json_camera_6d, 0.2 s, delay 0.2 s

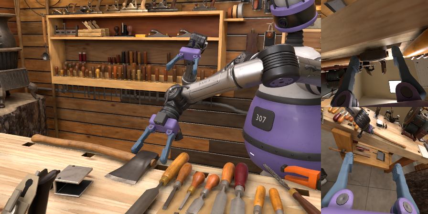R 86 -156 1244, -40 67 -62, -91 -21 36, 100. L -33 137 893, -43 79 -43, 85 20 -48, 84. Camera 373, 0 -97 -24
{"right": {"position": [0.086, -0.156, 1.244], "rotation": [-0.117, -0.709, -0.696, -0.909, -0.205, 0.362], "gripper": 0.100}, "left": {"position": [-0.033, 0.137, 0.893], "rotation": [0.296, 0.572, 0.765, 0.853, 0.203, -0.481], "gripper": 0.084}}

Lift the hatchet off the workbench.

{"right": {"position": [0.086, -0.156, 1.244], "rotation": [-0.116, -0.709, -0.696, -0.910, -0.205, 0.361], "gripper": 0.100}, "left": {"position": [-0.033, 0.097, 0.883], "rotation": [0.236, 0.522, 0.820, 0.883, 0.238, -0.405], "gripper": 0.084}}
